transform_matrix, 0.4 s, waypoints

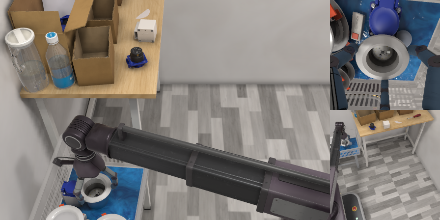R 297 743 457, 1 0 -100, 87 -49 0, 101, tips 0 -64 147, 48 28 147, -49 28 147. Camera -395 455 1507, 69 6 -72, 5 -100 -4
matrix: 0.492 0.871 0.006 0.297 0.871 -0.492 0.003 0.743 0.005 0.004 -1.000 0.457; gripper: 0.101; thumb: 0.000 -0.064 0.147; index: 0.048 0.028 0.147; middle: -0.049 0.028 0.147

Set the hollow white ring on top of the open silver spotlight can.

matrix: 0.493 0.870 0.006 0.297 0.870 -0.493 0.000 0.743 0.003 0.006 -1.000 0.457; gripper: 0.107; thumb: 0.000 -0.066 0.147; index: 0.051 0.029 0.147; middle: -0.052 0.029 0.147
